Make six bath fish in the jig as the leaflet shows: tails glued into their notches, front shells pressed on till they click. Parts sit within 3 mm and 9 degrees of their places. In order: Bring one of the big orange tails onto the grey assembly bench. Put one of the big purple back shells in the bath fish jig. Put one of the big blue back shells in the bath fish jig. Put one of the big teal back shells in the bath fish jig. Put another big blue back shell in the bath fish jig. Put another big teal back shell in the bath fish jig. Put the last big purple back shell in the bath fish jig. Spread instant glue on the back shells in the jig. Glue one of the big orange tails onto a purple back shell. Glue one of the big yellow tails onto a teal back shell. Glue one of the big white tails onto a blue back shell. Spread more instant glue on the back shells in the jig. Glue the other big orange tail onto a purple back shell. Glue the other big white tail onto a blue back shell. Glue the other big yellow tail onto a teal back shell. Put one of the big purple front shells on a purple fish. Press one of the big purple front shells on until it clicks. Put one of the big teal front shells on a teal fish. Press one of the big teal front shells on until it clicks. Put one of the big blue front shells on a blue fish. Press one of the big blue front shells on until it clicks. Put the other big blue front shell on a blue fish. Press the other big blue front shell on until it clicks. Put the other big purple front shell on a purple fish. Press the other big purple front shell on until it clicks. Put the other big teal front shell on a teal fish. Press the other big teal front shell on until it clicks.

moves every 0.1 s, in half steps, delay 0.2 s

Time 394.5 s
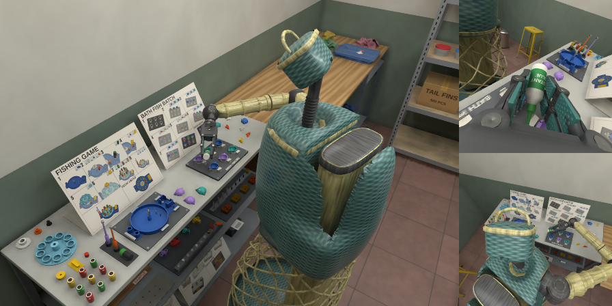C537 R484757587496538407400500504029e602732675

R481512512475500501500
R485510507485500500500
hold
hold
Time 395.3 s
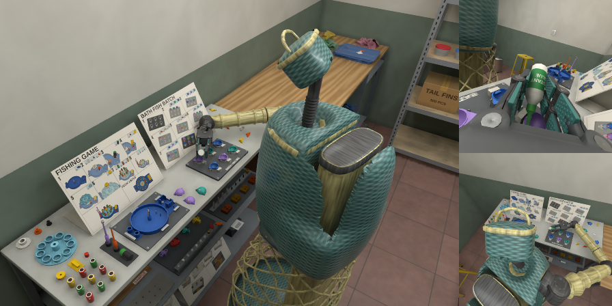C537 R478760593495509401400500505029e600747669

R495502449
R497506470
R500510485
R501514496
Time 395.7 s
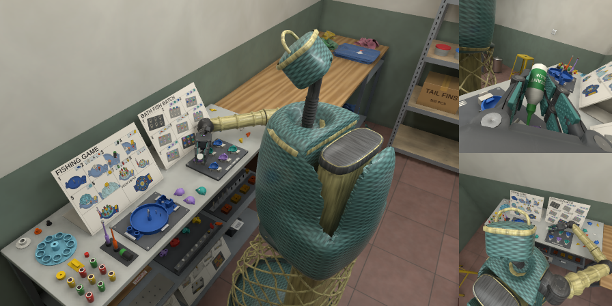C537 R477761585496509401400500504029e598749668

R500514500
R500510500
hold
hold
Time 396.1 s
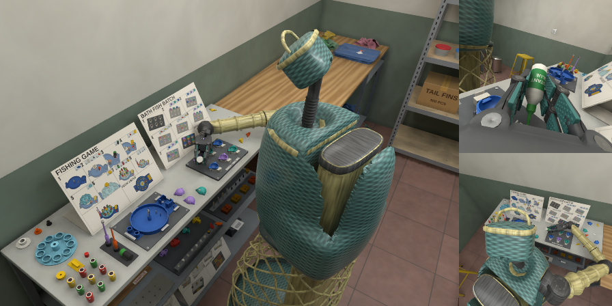C537 R477763583496509401400500505029e597750668

hold
R499490498
R501480502
R507478515e509494503
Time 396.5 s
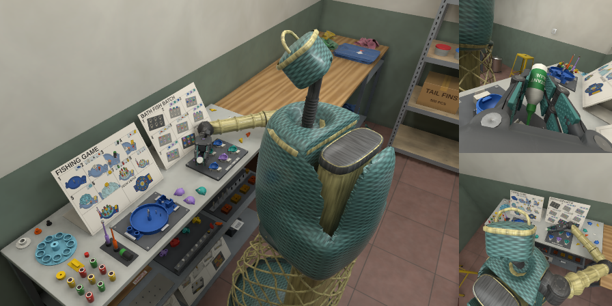C537 R477764583496509401400500504029e597750667

R513484529
R519490547498500501500
R524494557
R528498563e536490508
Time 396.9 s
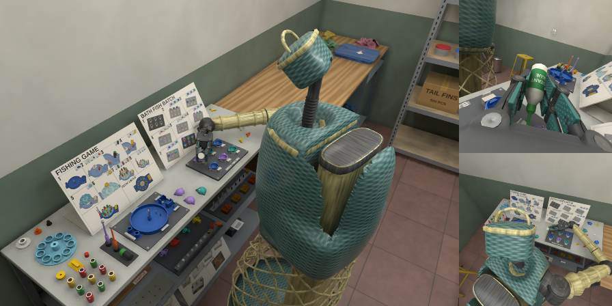C537 R479760586495509401400500505029e600748669

R529500566e535492506
R527504565e531492505
R524504557e526492504
R517504541
